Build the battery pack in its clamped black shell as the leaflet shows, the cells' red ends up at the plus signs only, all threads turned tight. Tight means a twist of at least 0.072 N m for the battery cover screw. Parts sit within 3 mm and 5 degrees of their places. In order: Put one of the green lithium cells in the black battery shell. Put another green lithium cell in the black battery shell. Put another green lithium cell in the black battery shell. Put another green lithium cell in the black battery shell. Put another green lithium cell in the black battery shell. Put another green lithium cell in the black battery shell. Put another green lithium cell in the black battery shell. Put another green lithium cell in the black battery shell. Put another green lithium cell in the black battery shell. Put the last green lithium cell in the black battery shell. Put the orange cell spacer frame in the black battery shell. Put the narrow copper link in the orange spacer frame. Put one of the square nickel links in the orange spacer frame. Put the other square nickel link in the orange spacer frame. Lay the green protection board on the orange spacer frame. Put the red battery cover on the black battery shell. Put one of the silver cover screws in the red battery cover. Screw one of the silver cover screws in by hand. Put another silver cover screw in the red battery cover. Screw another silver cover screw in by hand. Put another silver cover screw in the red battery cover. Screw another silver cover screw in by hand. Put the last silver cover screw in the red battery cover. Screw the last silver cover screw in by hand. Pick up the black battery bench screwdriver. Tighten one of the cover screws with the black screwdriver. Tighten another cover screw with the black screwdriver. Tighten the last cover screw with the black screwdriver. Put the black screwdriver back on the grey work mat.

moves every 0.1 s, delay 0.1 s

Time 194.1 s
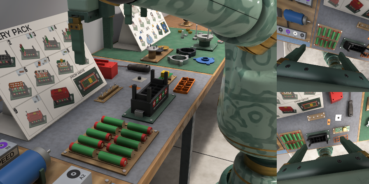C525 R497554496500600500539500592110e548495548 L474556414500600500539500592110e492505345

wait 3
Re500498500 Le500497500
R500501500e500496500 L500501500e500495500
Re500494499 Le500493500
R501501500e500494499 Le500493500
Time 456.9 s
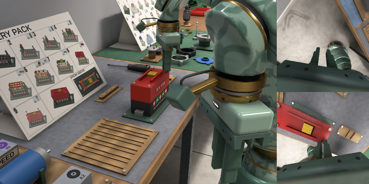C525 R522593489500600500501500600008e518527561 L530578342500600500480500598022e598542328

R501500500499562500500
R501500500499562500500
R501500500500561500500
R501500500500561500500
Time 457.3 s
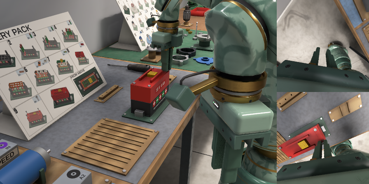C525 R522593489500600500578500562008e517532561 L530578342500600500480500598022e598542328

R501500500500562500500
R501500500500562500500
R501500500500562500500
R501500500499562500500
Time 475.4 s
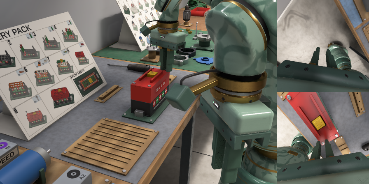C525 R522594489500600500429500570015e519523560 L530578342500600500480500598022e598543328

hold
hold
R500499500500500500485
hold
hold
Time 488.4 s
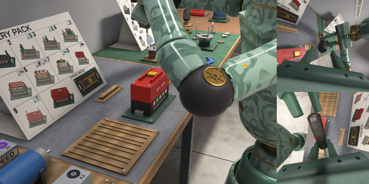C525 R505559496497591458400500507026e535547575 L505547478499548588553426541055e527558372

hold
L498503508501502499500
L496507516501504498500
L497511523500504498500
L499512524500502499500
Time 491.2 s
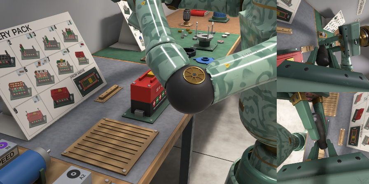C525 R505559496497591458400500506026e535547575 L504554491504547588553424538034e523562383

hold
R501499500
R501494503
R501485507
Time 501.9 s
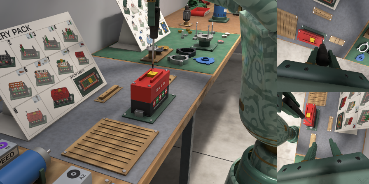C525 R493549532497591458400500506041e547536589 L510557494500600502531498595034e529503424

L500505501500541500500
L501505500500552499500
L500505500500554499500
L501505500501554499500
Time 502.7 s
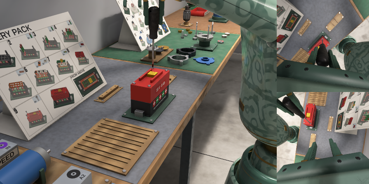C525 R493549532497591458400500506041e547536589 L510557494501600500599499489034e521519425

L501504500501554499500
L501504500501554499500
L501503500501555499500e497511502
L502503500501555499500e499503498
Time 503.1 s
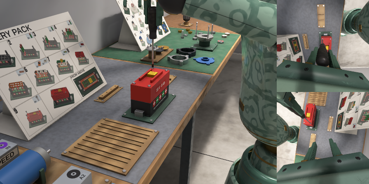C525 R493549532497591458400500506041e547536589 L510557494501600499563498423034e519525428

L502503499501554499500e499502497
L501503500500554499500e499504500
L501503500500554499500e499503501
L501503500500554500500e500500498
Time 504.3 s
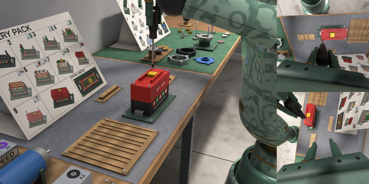C525 R493549532497591458400500506041e547536589 L510557494499600499435499424034e519524427

L500495500500500499500
L497489501500496499500
L490486505500486500500
L481491510500473500500
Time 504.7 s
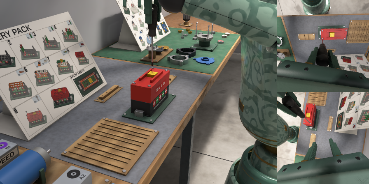C525 R493549532497591458400500506041e547536589 L508554495500600499442499419034e520521428

L469495515501459500500
L460496517501448501500
L459496512501442501500
L462496503501441501500
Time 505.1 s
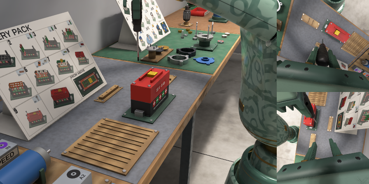C525 R493549532497591458400500506041e547536589 L493552501502600500507500400034e525517440

L467497485500441501500e503502507
L472498470500440501500e493501486
L475499459500440500500e489500469
L479499455500440500500
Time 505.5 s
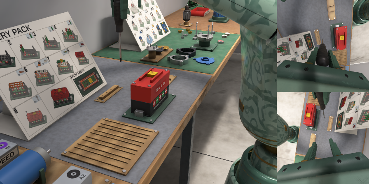C525 R493549532497591458400500506041e547536589 L480552491500600501581500441034e524517437

L484499455499441500500
L490499458499441500500e496494461
L505500464500441499500e499488458
L520501470501441499500
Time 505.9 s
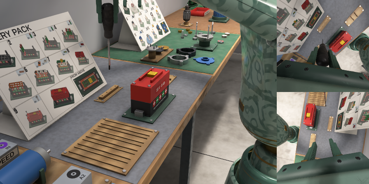C525 R493549532497591458400500506041e547536589 L476552474500600501597500523034e522513419

L533500475501443499500
L538500480501448498500
L534501485500457498500
L526501489500467498500
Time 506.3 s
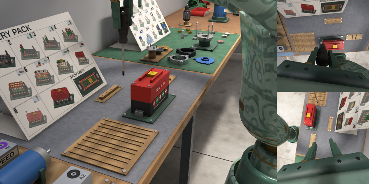C525 R493549532497591458400500506041e547536589 L490553464500600502556499583034e529503403

L517502493500479499500
L509503496500489500500
L504503499500496500500
hold
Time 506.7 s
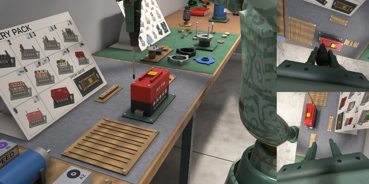C525 R493549532497591458400500506041e547536589 L495554462500600502538498593034e531500399

hold
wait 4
L500501499
L500504499
L500505500
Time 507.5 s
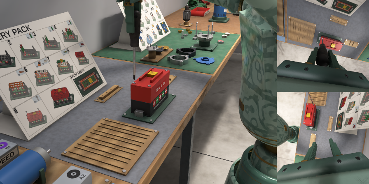C525 R493549532497591458400500506041e547536589 L495555462501600502538498593034e531500399

L500504500
L501504500499500500500
L501504500
L501503500
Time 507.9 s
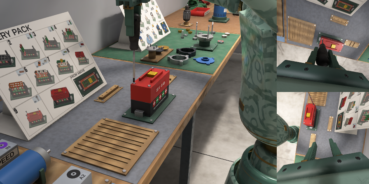C525 R493549532497591458400500506041e547536589 L495557462501600501538499593034e530501399

L500504500500503500500
L500504500500521500500
L500505500500542499500
L500505500501552499500
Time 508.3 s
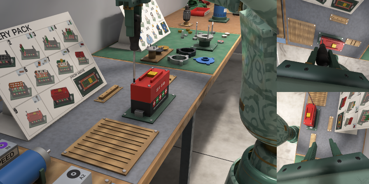C525 R493549532497591458400500506041e547536589 L495557463501600501548499588034e529502399

L501505500501554500500
L501503500501554500500
L501503500500555500500
L501503500500555500500
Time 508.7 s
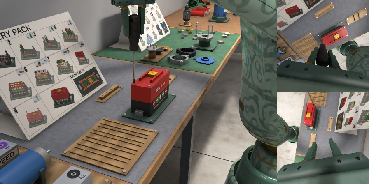C525 R493549532497591458400500506041e547536589 L495557463501600500598499521034e524513398

L501503500501554500500
L501503499501554499500
L501503500501554499500
L501503500500555500500
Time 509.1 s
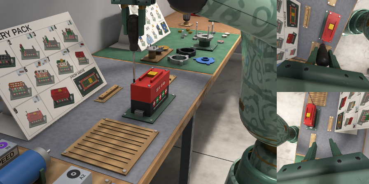C525 R493549532497591458400500506041e547536589 L495557462501600499584499446034e520521399

L501503500501555500500e495516500
L501503499501554499500e497509500
L501503499500554499500e499506498
L501503500500555500500e499504499
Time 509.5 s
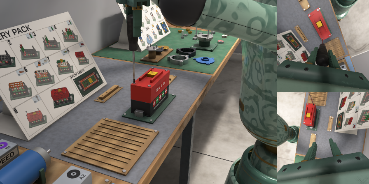C525 R493549532497591458400500506041e547536589 L495557462500600499522499402034e519524399

L501503500500555500500e500502498
L501503499500554499500e500502498
L500503499500551499500e500500499
L500503500500535499500
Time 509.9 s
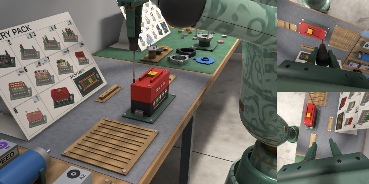C525 R493549532497591458400500506041e547536589 L495557462499600500455499410034e519525398

L501503500499516500500
L501503500499506500500
hold
L500503499500502499500
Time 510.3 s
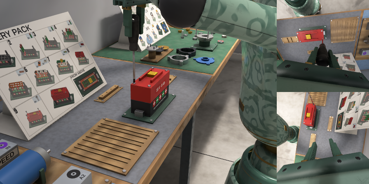C525 R493549532497591458400500506041e547536589 L495557462499600499430499429034e519525398

hold
hold
L501503500
L501502500
L501496500500500500500
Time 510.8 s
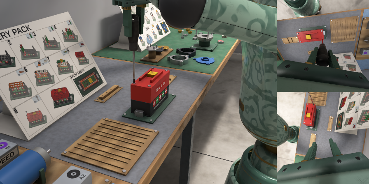C525 R493549532497591458400500506041e547536589 L495557462499600500429499429034e519525398

L500489500500497500500
L497486502500486500500
L493490504500474500500
L488495506500461500500
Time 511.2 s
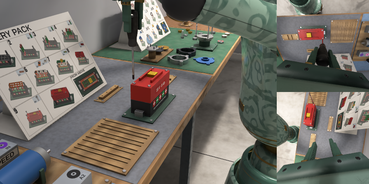C525 R493549532497591458400500506041e547536589 L493553463500600499444499417034e520520400

L485497507500451500500
L484496508501446500500
L485496507501445501500
L491496505500445501500
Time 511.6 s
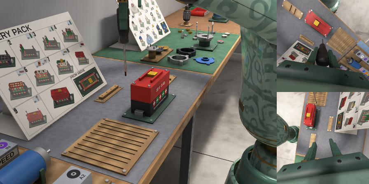C525 R493549532497591458400500506041e547536589 L486552466500600500516500401034e523512406

L498497501500445501500
L507498497500444500500
L514499493501444500500
L517499491500444500500e519474490
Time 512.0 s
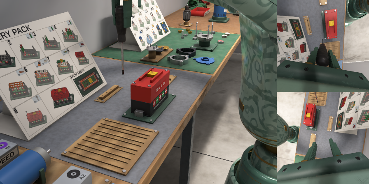C525 R493549532497591458400500506041e547536589 L487552466500600500577500436034e526506407

L519499491500444500500e516479490
R501499500 L519499492500444500500e511488488
L518500492500444499500e507495486
L518501492501444499500e507495487
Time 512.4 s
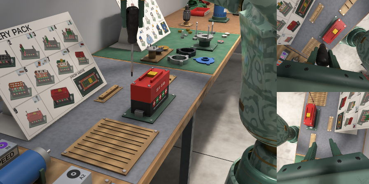C525 R493549532497591458400500506041e547536589 L496552462500600500598500522034e533498400

L518500492501445499500e508495486
L518501492501446499500e506497486
L516501492500449499500e505499487
L513500493500458499500e505498490
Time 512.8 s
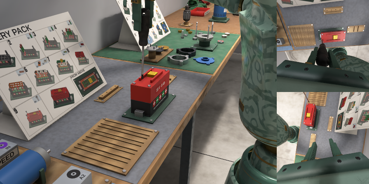C525 R493549532497591458400500506041e547536589 L503553459500600501554499584034e536496394

L510501495501468499500e504499492
L507502497501480499500e501501494
L504504498500489500500e498504496
Le497504498
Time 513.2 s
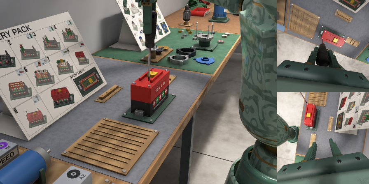C525 R493549532497591458400500506041e547536589 L506554457501600502523498597034e536497391

L501501500500499500500
hold
hold
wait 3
L500502500
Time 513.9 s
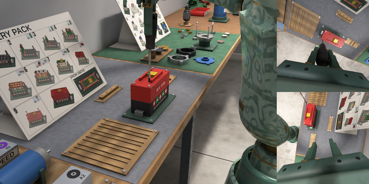C525 R493549532497591458400500506041e547536589 L506554457501600502522498597034e536497391

L500504500500500499500
L500505500
L500504500
L501504500
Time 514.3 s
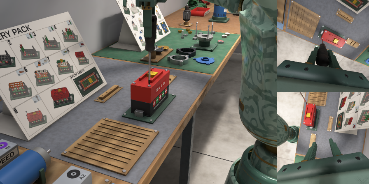C525 R493549532497591458400500506041e547536589 L505556457502600502522498597034e535498391

L501504500
L501504500
L501505500500503500500
L500505500500522500500
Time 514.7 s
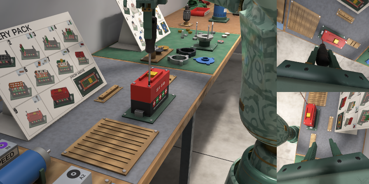C525 R493549532497591458400500506041e547536589 L506557457501600501524499597034e535498391

L500505500500542500500
L500505500500552499500
L500505500501554500500
L501505500501554500500
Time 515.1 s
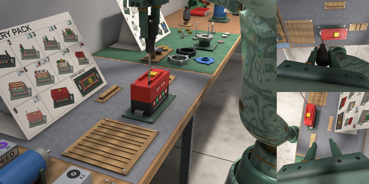C525 R493549532497591458400500506041e547536589 L506557457502600500579499561034e530506390

L501504500501554500500
L501504500500554500500
L501503500500555500500
L501503500501555499500
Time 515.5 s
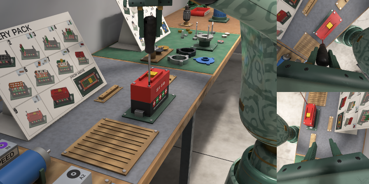C525 R493549532497591458400500506041e547536589 L506557457501600499599499488034e525514390

L500503500501554499500
L501503500501554499500
L501503500501555500500
L501503499501555500500e495515500
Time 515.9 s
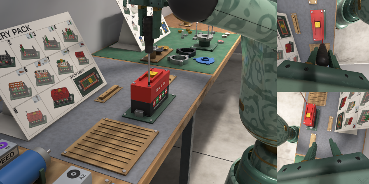C525 R493549532497591458400500506041e547536589 L506557457501600498562498422034e522522391

L501503499501554500500e498507499
L501503499500554500500e499504499
L501503500500555500500e499503500
L500503500500555499500e500502498
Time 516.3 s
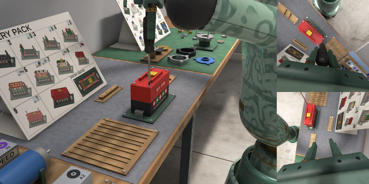C525 R493549532497591458400500506041e547536589 L506557457499600499489499401034e521524391

L500503499500551500500e500502498
L501503499500534500500
L501503500500516500500e500501499
L500503500500506499500
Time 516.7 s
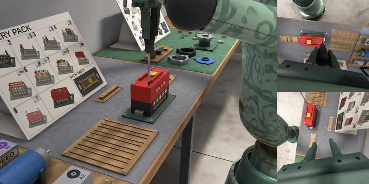C525 R493549532497591458400500506041e547536589 L506557457499600500443499418034e522524390

L500503499500503499500
hold
hold
L501503500
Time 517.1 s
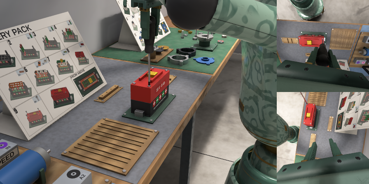C525 R493549532497591458400500506041e547536589 L506557457499600500442499419034e522523390

hold
L501502500
L501494500
L501486500501498499500
L501480502504488498500
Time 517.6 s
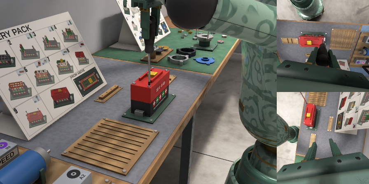C525 R492549532497591458400500506041e547536589 L506557457500600500442499419034e522522390

L502480505508475497500
L501484507512463494500
L499484508515455492500
L499484509515451490500
